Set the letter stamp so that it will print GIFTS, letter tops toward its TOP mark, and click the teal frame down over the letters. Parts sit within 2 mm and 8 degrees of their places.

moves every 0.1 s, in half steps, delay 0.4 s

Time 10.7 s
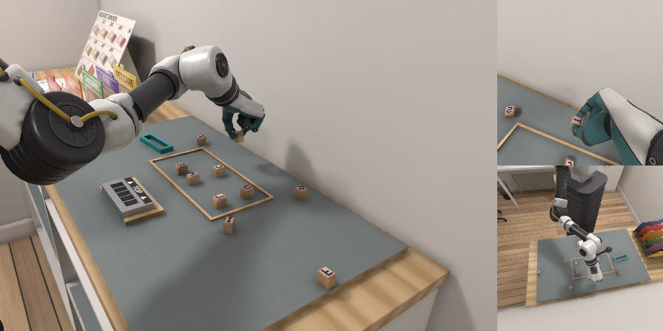C526 R494582462487596527580494559003t515535624i516560625m507544564r490541557l479541552e440545365

R393498435491416515500
R396496432493420519500
R405498429494426521500
R414498431496434522500
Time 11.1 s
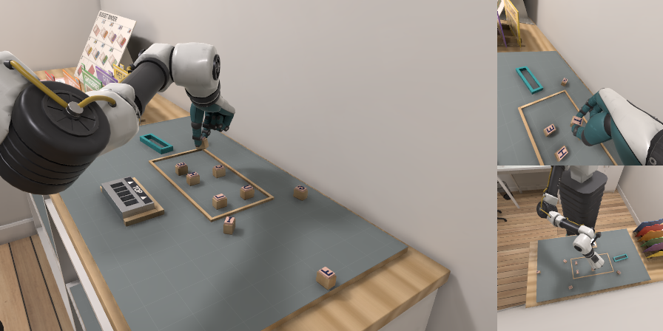C526 R474582452479598507532500595003t515535624i516560625m507545562r490543556l478542551e447538350

R427504439499446520500
R442514449499458518500
R459522465500470514500
R477526480500482510500
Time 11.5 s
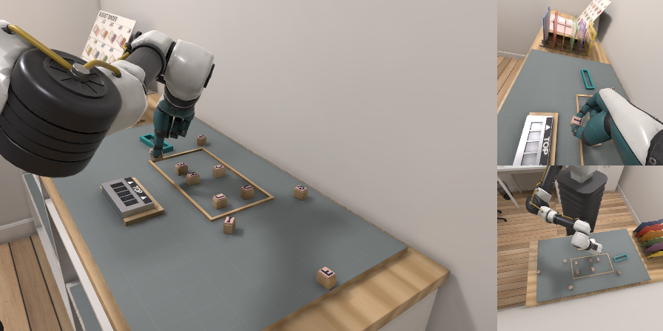C526 R452582437471595487476506597003t515535624i516560625m507545562r490543556l478542551e454528344

R489522492
R494510497500498502500
hold
hold
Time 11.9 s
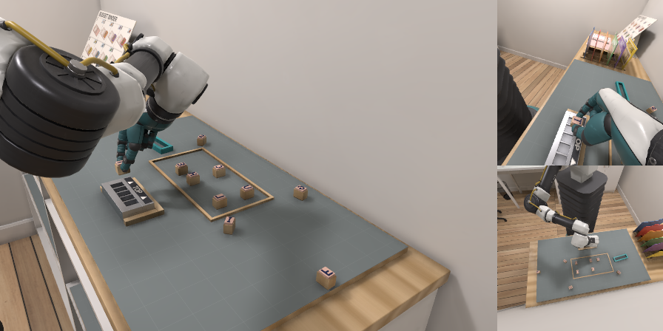C526 R440584426466591476447502584003t515535624i516560625m507545562r490543556l478542551e453528342

R500498502
hold
R500502502
R500506500502502500500
